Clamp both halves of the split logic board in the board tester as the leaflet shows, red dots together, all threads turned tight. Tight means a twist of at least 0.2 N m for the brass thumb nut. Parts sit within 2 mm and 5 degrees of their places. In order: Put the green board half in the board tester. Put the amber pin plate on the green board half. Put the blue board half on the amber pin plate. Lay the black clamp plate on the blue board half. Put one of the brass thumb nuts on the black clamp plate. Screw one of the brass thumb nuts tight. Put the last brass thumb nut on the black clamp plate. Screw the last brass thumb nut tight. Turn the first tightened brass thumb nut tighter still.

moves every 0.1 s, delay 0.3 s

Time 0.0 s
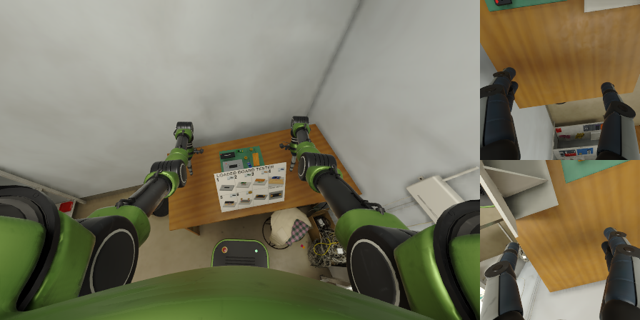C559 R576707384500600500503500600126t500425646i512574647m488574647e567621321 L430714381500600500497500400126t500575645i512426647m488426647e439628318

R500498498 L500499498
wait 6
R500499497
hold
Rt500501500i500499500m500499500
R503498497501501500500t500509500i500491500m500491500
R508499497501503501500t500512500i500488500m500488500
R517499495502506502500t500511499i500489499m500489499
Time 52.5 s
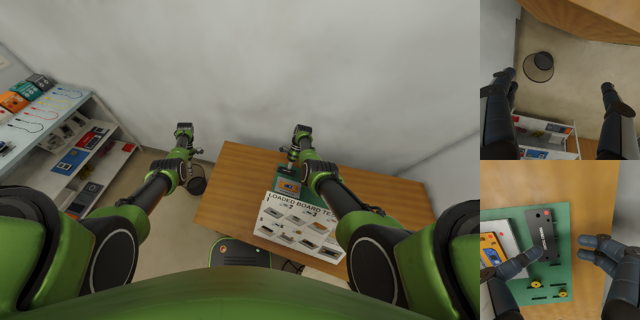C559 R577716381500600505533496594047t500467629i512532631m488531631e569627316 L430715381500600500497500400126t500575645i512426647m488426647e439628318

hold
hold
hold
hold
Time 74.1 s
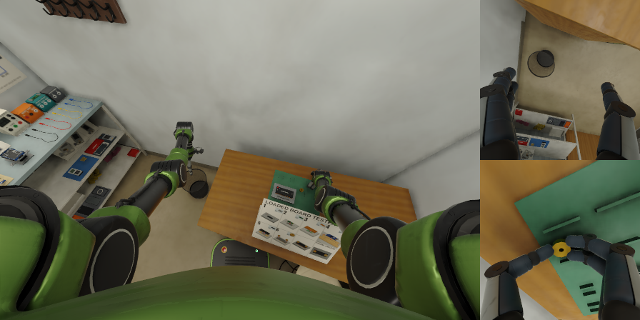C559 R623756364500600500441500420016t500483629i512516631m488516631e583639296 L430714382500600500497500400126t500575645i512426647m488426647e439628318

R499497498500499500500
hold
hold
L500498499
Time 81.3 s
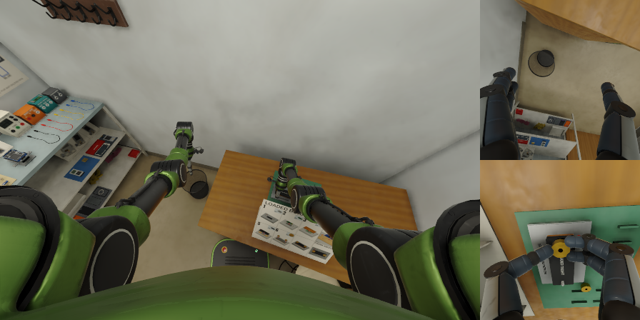C559 R563751350501600500549499587016t500483629i512515630m488516629e563643296 L430714382500600500497500400126t500575645i512426647m488426647e439628318

R499499502501574501500
R499499502501574501500
R500499502501572501500
R500499502502565500500
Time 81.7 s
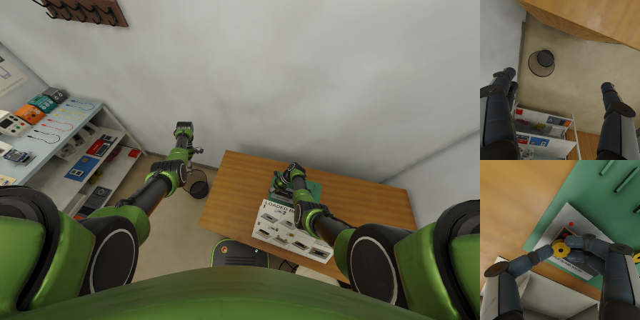C559 R562751350501600499598499518016t500483629i512515630m488516629e564650280 L430713382500600500497500400126t500575645i512426647m488426647e439628319

R500499502502554500500t500507497i500494498m500492497
R500499501502535500500t500503499i500498499m500497499
Rt500499500i500501500m500501500
Rt500498500i500501500m500502500
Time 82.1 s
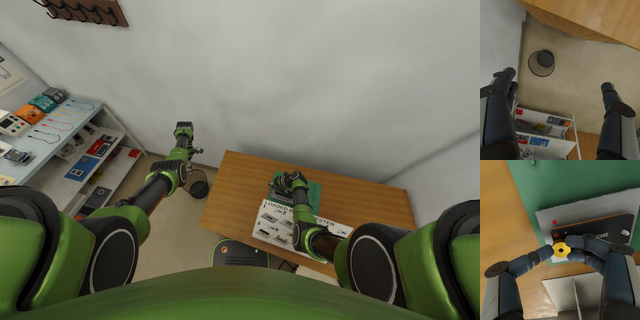C559 R563751351500600499580499441016t500483629i512515630m488516629e560654265 L430713382500600500497500400126t500575645i512426647m488426647e439628319

Rt500496500i500502500m500503500
Rt500495500i500503500m500504500
R500500499500500500500i500506499m500505500
Rt500497500i500506499
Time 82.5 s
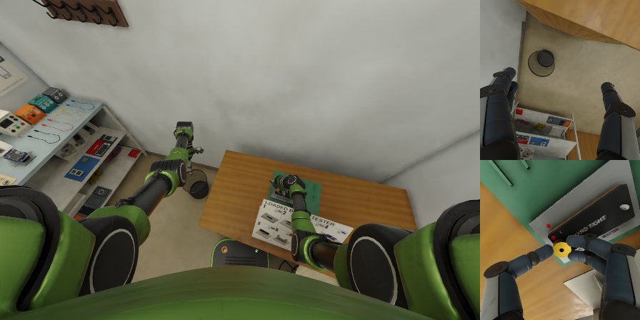C559 R562751351500600500565500424019t500482629i512517631m488518630e560654263 L430714382500600500497500400126t500575645i512426647m488426647e439628319

R500499499i500503500m500501501
hold
Ri500499500
R500497499500499500500
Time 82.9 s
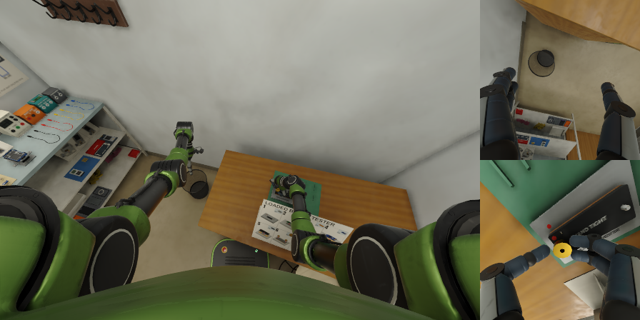C559 R562751351500600500565500424029t500477629i512523630m488523630e560654263 L430714382500600500497500400126t500575645i512426647m488426647e439628318

R500495499500496500500
R500493499500483500500
R500493498500467500500
R500493499500449500500
R500495498500437500500
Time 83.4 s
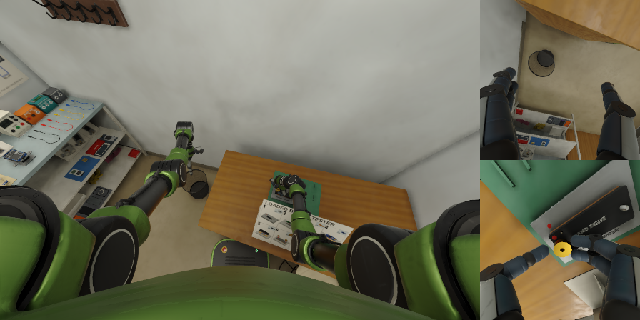C559 R562750351500600500567500426029t500476629i512523630m488523631e560654263 L430714382500600500497500400126t500575645i512426647m488426647e439628318

R500497499500430501500
R499498498500427501500
R499499498499427501500
R499498498499427500500
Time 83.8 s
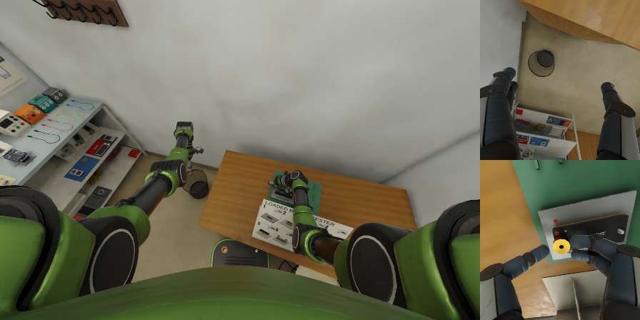C559 R562748351501600500597499476029t500476629i512523630m488523631e563652273 L430714382500600500497500400126t500575645i512426647m488426647e439628319

R500498498499427500500
R500498497499427500500
R501498497499427500500
R501499497499427499500
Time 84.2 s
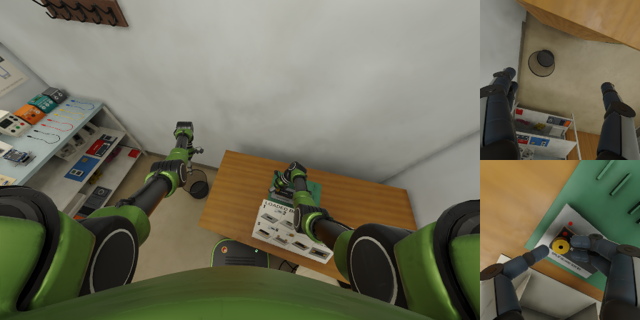C559 R562748350500600501581499558029t500476629i512523630m488523631e564646289 L430714382500600500497500400126t500575645i512426647m488426647e439628318

R501499498500427499500
R501499498500426499500
R501498499500426499500
R501498499500427499500
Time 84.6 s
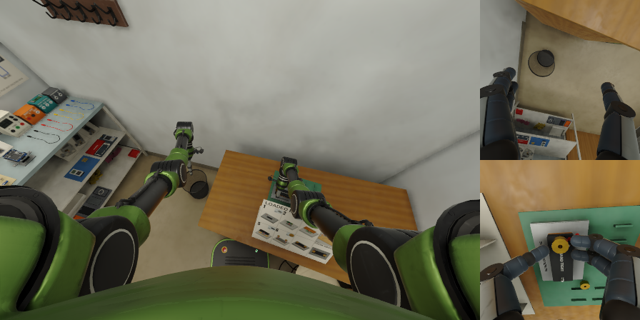C559 R563748350499600501508499600029t500476629i512523630m488523631e559643296 L430714381500600500497500400126t500575645i512426647m488426647e439628318

R501499500501427499500
R501500499501427499500
R501500500501427499500
R501500500501428499500
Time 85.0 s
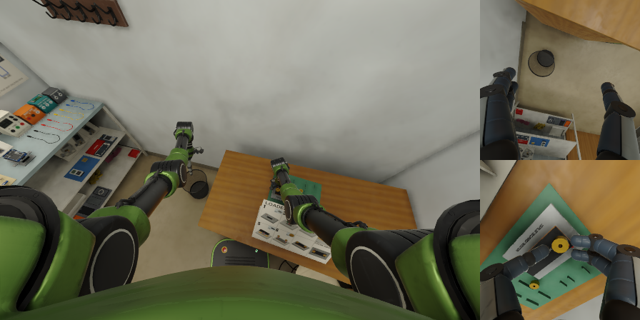C559 R563748350499600500429499571029t500476629i512523630m488523631e555647287 L430714381500600500497500400126t500575645i512426647m488426647e439628318

R501501500502435499500
R501502500502446500500
R500502500502465500500
hold
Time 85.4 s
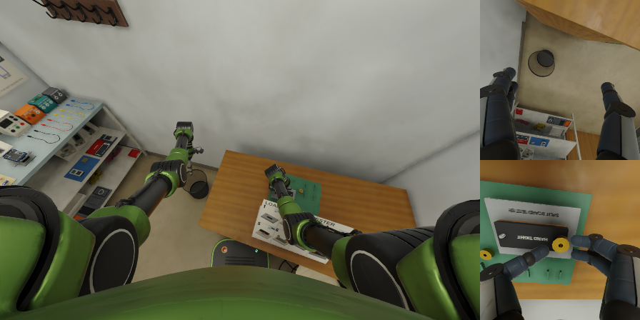C559 R563748350499600499400499493029t500476629i512523630m488523631e555653272 L430714382500600500497500400126t500575645i512426647m488426647e439628318

hold
R500500499501499500500
R500499499
hold
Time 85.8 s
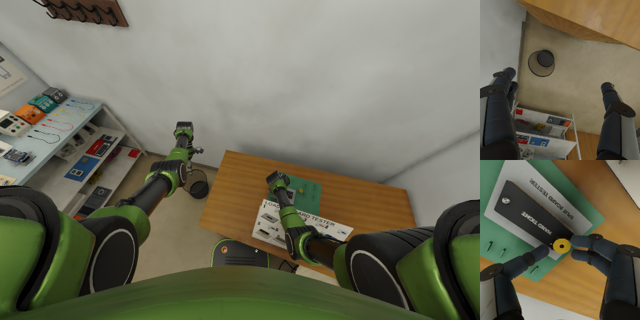C559 R563749351500600499411500455029t500476629i512523630m488523631e555654266 L430714382500600500497500400126t500575645i512426647m488426647e439628319

hold
R500500499
R499502500t500503500i500497500m500497500
R499503500t500502499i500498499m500498499
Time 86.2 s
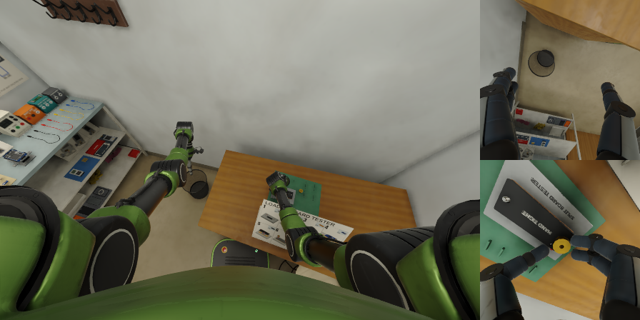C559 R563749351500600500411500454029t500476629i512523630m488523631e555654265 L430714382500600500497500400126t500575645i512426647m488426647e439628318

R500503500t500503500i500497500m500497500
Rt500505500i500495500m500495500
hold
R500500499t500505500i500495500m500495500
